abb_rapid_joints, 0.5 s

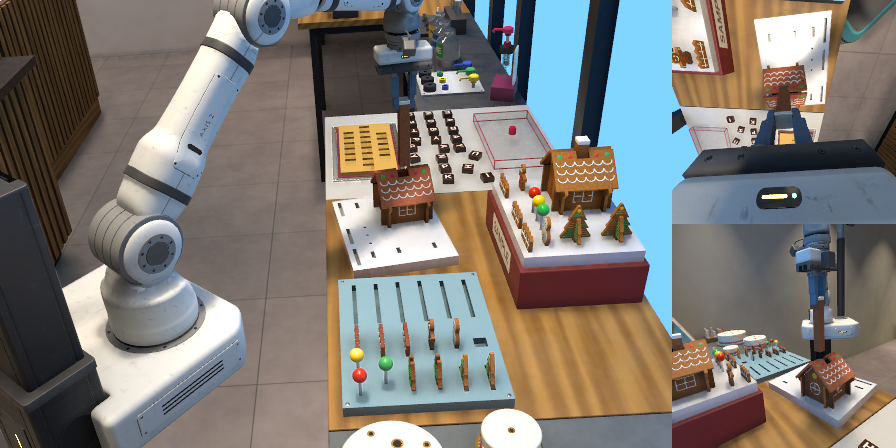R joints 5 39 65 0 76 -53, 707 -53 283, 0 -1 -100, -75 66 0, 22. Torso joints 506. Base. Camera -428 -853 874, 63 56 -54, 64 -77 -6
MoveAbsJ [4.5,39.1,65.3,-0.5,75.7,-52.9], vmax, fine, tool0;
g_MoveTo 21.8;
Set_torso [505.9];
Set_base [0.0,0.0,0.0];

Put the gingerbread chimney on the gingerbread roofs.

MoveAbsJ [3.7,40.8,63.7,0.2,75.6,-52.7], vmax, fine, tool0;
g_MoveTo 15.8;
